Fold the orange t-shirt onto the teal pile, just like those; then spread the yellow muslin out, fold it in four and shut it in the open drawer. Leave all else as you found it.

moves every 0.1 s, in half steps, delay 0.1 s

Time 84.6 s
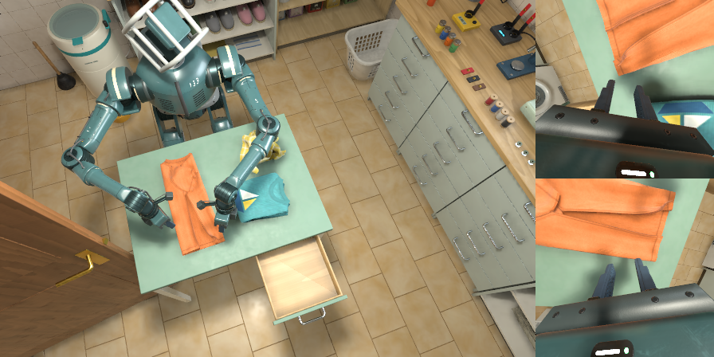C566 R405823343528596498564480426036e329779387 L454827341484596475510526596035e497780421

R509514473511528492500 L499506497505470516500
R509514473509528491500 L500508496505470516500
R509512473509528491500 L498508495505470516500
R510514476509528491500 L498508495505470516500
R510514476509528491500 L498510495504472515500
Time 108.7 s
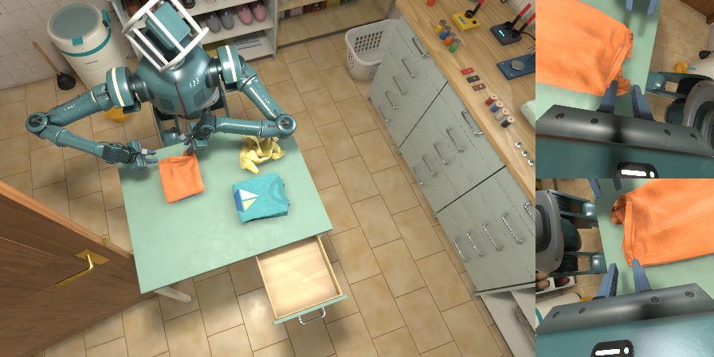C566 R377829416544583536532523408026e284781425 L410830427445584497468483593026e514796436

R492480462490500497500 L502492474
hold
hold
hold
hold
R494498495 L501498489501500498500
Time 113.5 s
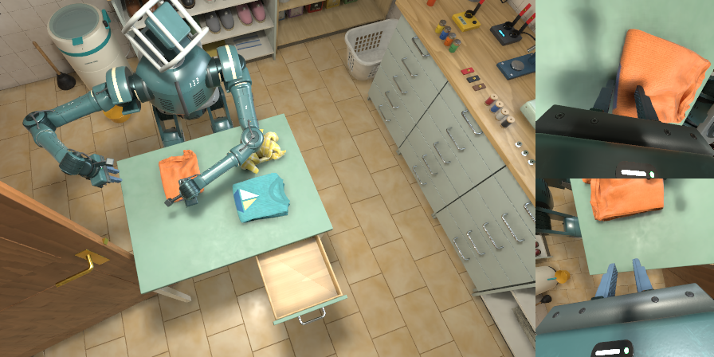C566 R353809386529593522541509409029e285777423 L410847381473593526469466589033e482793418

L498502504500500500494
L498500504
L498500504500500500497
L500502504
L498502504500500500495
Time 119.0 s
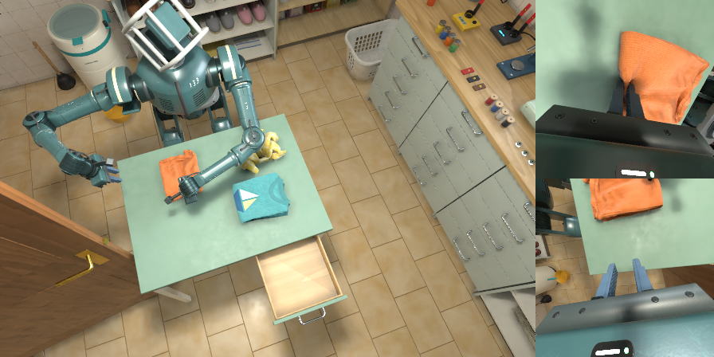C566 R353809386529593522541509409029e285777423 L410847384472593526469466589007e483794418

L499480502502502496500
L499474502502502496500
L498470504502502496500
L498470504502502496500
L498468504500502496500
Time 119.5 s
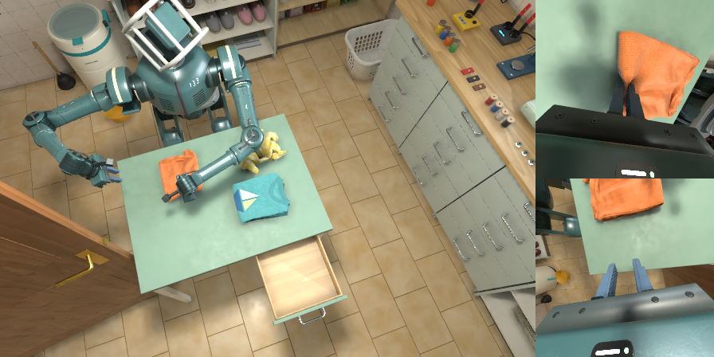C566 R353809386529593522541509409029e285777423 L409840385476593528469465589007e481789417

L498466504500502496500
L497464505500502496500
L497462505498500495500
L498462508496500496500
L497462510496502496500
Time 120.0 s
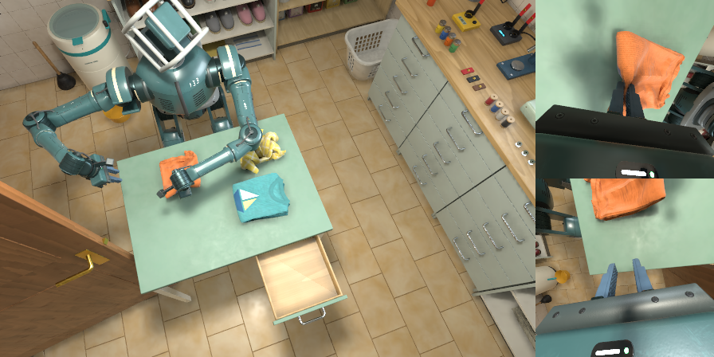C566 R353809386529593522541509409029e285777423 L409831386480594527469468589007e481783416

L496460512496502496500
L495460513496500496500
L496460512494500495500
L496460512494500495500
L495460513494502495500
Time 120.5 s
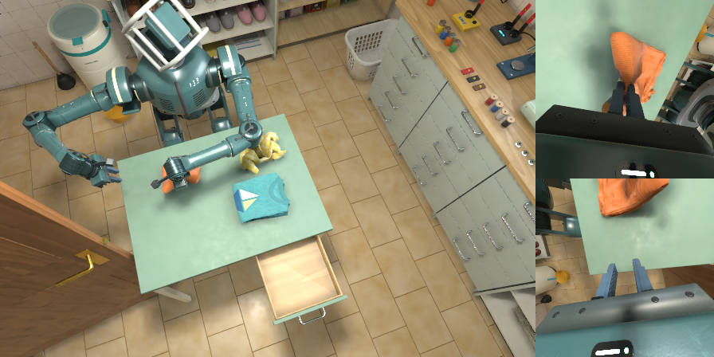C566 R353809386529593522541509409029e285777423 L408820389485596522468474591007e481776415

L496460512496502496500
L495458509494498495500
L496458507493496496500
L499458506493496496500
L502460505494494495500
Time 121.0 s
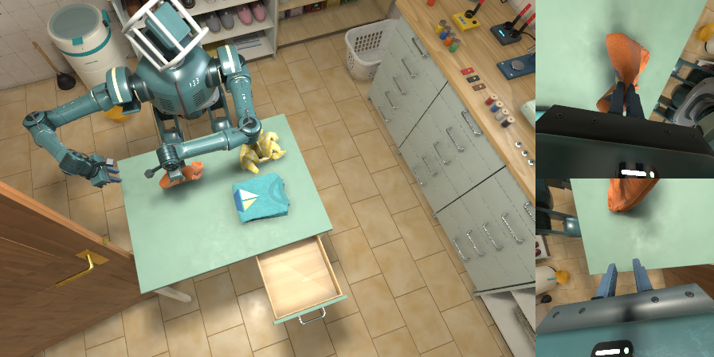C566 R353809386529593522541509409029e285777423 L407809392489598516466481592007e480769416

L501462507494494495500
L501462507493494496500
L502464505493494496500
L504466506493494496500
L504468506493494496500e503464508
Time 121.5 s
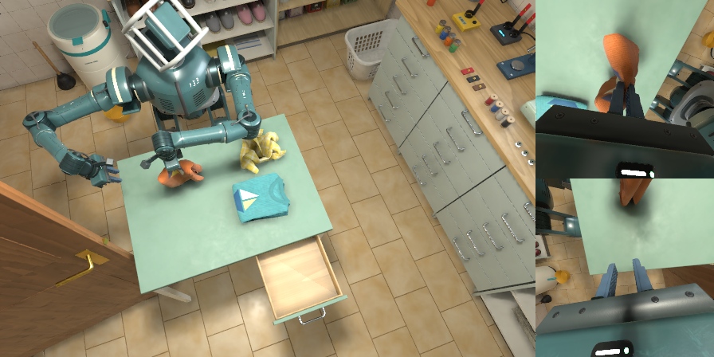C566 R353809386529593522541509409029e285777423 L407799393492599509460489591006e480762417

L503468504493494496500e503452513
Re499492502 L504470502496494496500e501458512
L504472502495496497500
L503476504496496498500
L503480504496496498500
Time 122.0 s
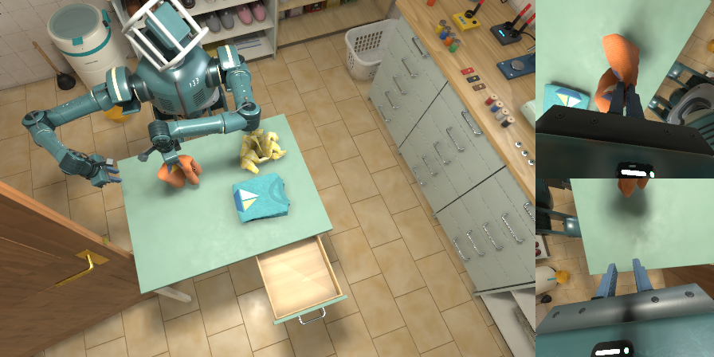C566 R353809386529593522541509409029e284776424 L408791394495600503456495589006e480752419

L502488501
hold
hold
hold
hold
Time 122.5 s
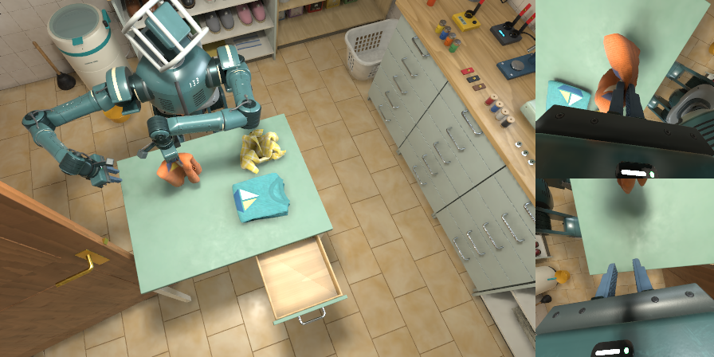C566 R353809386529593522541509409029e284776424 L409789394495600502454496589006e480751419

hold
hold
hold
hold
hold
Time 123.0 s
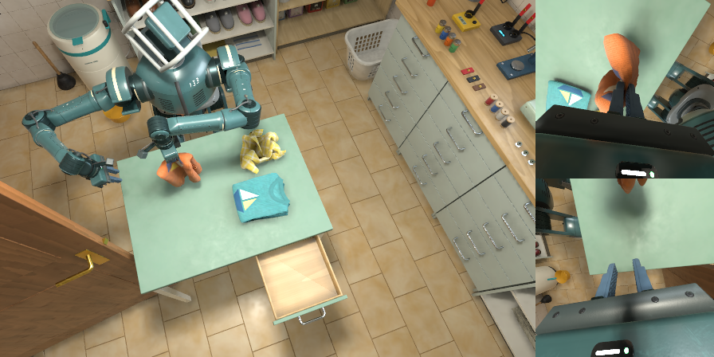C566 R353809386529593522541509409029e284776424 L409789394495600502454496589006e480752419

hold
hold
hold
hold
L507496499498496499500
L515492496498492499500
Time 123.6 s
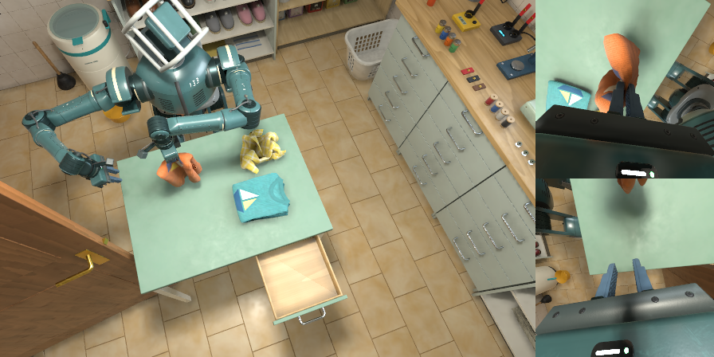C566 R353809386529593522541509409029e284776424 L409789394495600502454496589006e480751420

L521488495498490499500
L523488494499488502500
L525486495499486502500
L527486496498486499500
L528486494498486499500
